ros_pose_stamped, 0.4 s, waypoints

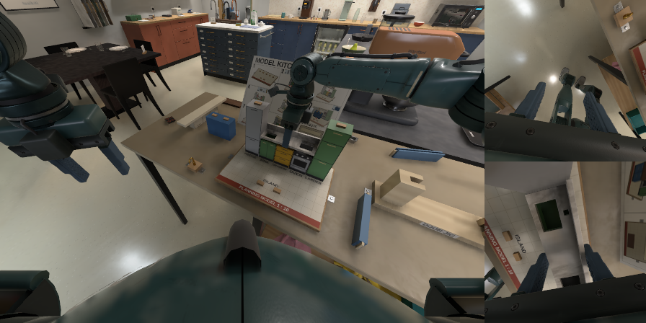R 534 -156 126, 0 -1 -100, 87 -50 0, 55. L 306 267 228, 1 0 -100, 25 -97 0, 62. Base. Head 0 47. Camera 109 0 466, 68 0 -73, 0 -100 0
right_pose: {position: {x: 0.5345, y: -0.1558, z: 0.1256}, orientation: {x: 0.865, y: 0.501, z: -0.004, w: 0.002}}
right_gripper: {position: 0.0553}
left_pose: {position: {x: 0.3063, y: 0.2674, z: 0.2282}, orientation: {x: -0.992, y: -0.125, z: -0.004, w: 0.001}}
left_gripper: {position: 0.0618}
base: {forward: 0.0000, left: 0.0000, turn_left: 0.000}
head: {pan: 0.001, tilt: 0.819}

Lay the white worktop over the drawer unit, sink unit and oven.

right_pose: {position: {x: 0.5336, y: -0.1561, z: 0.1094}, orientation: {x: 0.866, y: 0.501, z: -0.004, w: 0.002}}
right_gripper: {position: 0.0457}
base: {forward: 0.0000, left: 0.0001, turn_left: 0.000}
